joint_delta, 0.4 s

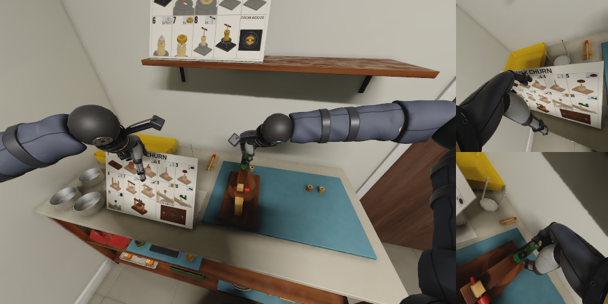R joints 117 46 -115 118 61 -59 74, 553 -145 282, 12 1 -99, 98 16 12, 16, tips 15 25 124, 15 69 125, 6 43 74, -10 41 66, -21 39 60. L joints 98 51 -83 119 64 -94 81, 521 201 316, 0 0 -100, -96 -26 0, 96, tips 15 13 123, 24 -106 124, 6 -106 125, -10 -40 66, -21 -39 59. Torso joints 705. Base. Camera 135 -13 648, 77 -12 -63, -15 -99 0

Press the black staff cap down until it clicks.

R497521490543401506568501t500500500i500500500m500500500r500500500l500500500 Lt500500500i500501500m500500500r500500500l500500500 B500500500
